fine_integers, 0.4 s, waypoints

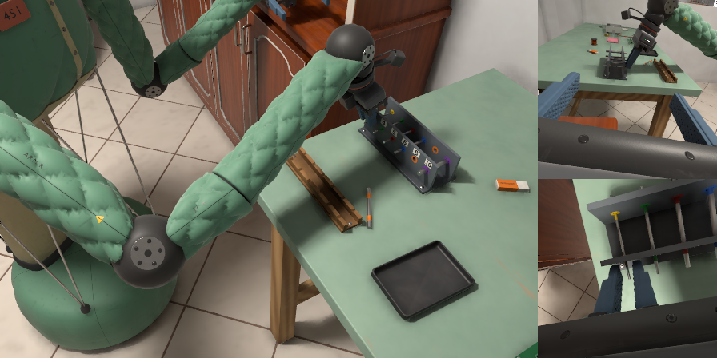R 786 215 859, 24 29 -93, 77 -64 0, 15. L 552 456 951, 72 -69 -7, -69 -71 -12, 110. Camera 878 -601 1526, -25 63 -74, 93 37 0
78626,21493,85906,-26541,-12512,-5182,1468,55226,45608,95132,18359,-8673,17940,11000

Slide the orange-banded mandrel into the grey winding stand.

78605,20119,87660,-27671,-10490,-5393,2168,55239,45615,95123,18356,-8687,17950,11000
